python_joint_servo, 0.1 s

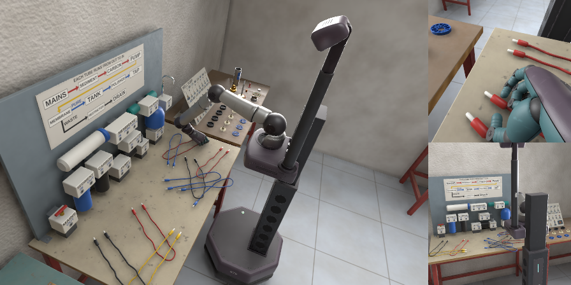R joints 12 86 4 58 -33 78 -157, 491 -206 5, -3 -50 -87, -100 7 0, 15, tips 17 26 106, 17 69 108, 6 44 74, -10 40 66, -21 39 60. Torso joints 777. Base. Camera 38 1195 1161, 20 -76 -62, -92 -36 14
arm.servo_j([0.214, 1.496, 0.073, 1.007, -0.572, 1.363, -2.747])
arm.gripper.move(0.015)
arm.move_thumb(0.017, 0.026, 0.106)
arm.move_index(0.017, 0.069, 0.108)
arm.move_middle(0.006, 0.044, 0.074)
arm.move_ring(-0.010, 0.040, 0.066)
arm.move_little(-0.021, 0.039, 0.060)
torso.move(0.777)
base.move(0.000, 0.000, 0.000)

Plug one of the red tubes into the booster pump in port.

arm.servo_j([0.213, 1.518, 0.073, 0.988, -0.573, 1.357, -2.746])
arm.move_middle(0.006, 0.044, 0.075)
